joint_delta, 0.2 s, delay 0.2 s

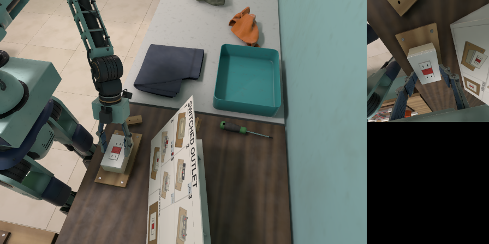R joints -80 71 -60 137 75 38 52, 313 2 878, 0 -42 -91, 100 -1 0, 69. Torso joints 455. Base. Camera 611 -326 1601, -11 54 -83, 98 18 -1

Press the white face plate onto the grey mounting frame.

R501502499498498503506517 B500500500
